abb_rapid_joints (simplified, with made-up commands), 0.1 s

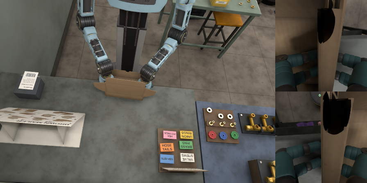R joints 4 10 -30 89 11 -88 -58, 380 -125 -7, 0 1 -100, 5 100 1, 5, tips 19 -6 108, 19 15 107, -19 15 107, -19 -6 109. L joints 9 10 -36 85 13 -87 -58, 390 102 -5, 0 0 -100, 4 100 0, 4, tips 19 13 109, 19 -8 108, -19 -8 108, -19 13 108. Torso joints 855. Base. Camera 946 -26 1062, -45 8 -89, -5 99 12
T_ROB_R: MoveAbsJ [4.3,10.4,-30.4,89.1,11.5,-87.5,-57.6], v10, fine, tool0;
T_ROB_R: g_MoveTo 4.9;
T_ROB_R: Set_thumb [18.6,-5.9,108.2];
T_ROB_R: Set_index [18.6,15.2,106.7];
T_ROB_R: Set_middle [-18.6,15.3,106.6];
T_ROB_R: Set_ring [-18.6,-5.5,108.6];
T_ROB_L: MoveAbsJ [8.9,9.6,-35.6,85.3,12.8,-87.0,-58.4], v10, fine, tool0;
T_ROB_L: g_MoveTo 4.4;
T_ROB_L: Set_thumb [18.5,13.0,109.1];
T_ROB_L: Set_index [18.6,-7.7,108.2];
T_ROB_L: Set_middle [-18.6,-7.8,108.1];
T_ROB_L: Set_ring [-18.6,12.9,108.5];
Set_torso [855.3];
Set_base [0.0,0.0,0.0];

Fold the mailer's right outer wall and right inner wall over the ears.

T_ROB_R: MoveAbsJ [8.7,8.4,-30.9,83.3,11.6,-87.2,-58.8], v300, fine, tool0;
T_ROB_R: g_MoveTo 0.0;
T_ROB_R: Set_thumb [18.6,-2.7,105.6];
T_ROB_R: Set_index [18.6,11.2,104.2];
T_ROB_R: Set_middle [-18.6,10.6,104.4];
T_ROB_R: Set_ring [-18.6,1.0,103.9];
T_ROB_L: MoveAbsJ [12.5,8.1,-35.1,80.2,13.6,-86.0,-59.5], v300, fine, tool0;
T_ROB_L: g_MoveTo 0.0;
T_ROB_L: Set_thumb [18.5,8.8,106.6];
T_ROB_L: Set_index [18.6,-1.9,103.8];
T_ROB_L: Set_middle [-18.6,-2.1,103.5];
T_ROB_L: Set_ring [-18.6,6.6,103.9];
